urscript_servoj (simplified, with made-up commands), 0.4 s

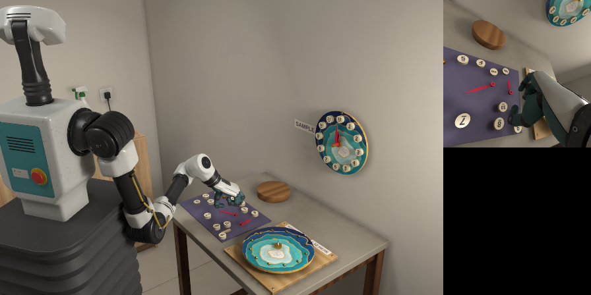R joints 8 4 95 -28 -84 59, 444 -344 881, 0 0 -100, 49 -87 0, 22, tips 16 21 106, 17 73 108, 6 43 74, -10 40 66, -21 39 60. Torso joints 439. Base. Camera -821 -797 1729, 85 32 -41, 34 -94 -4
servoj([0.1382, 0.0732, 1.6526, -0.4847, -1.4625, 1.0368])
rq_move(197)
set_thumb([0.016, 0.021, 0.106])
set_index([0.017, 0.073, 0.108])
set_middle([0.006, 0.043, 0.074])
set_ring([-0.010, 0.040, 0.066])
set_little([-0.021, 0.039, 0.060])
set_torso([0.439])
set_base([0.000, 0.000, 0.0000])

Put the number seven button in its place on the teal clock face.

servoj([0.0339, 0.1638, 1.7824, -0.1172, -1.2331, 0.4783])
set_thumb([0.017, 0.021, 0.107])
set_index([0.017, 0.072, 0.108])
set_little([-0.022, 0.039, 0.059])
set_base([0.000, 0.000, 0.0001])
